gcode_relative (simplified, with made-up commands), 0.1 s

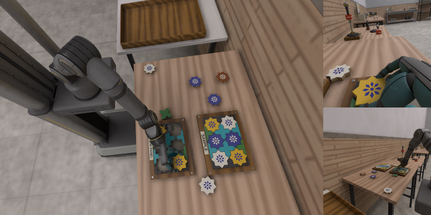R 460 -390 889, 71 -30 -63, -39 -92 0, 35, tips 12 7 104, 12 72 105, 6 37 54. Base. Camera 445 -450 1586, -4 41 -91, 99 -9 -8

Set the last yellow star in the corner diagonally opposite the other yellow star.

G91 G1 X0.8 Y-0.7 Z2.9 A0.0 B0.0 C0.2 S39.8
M100 (thumb) -0.4 -3.3 0.0
M100 (index) -0.1 4.4 0.0
M100 (middle) 0.0 0.0 1.6
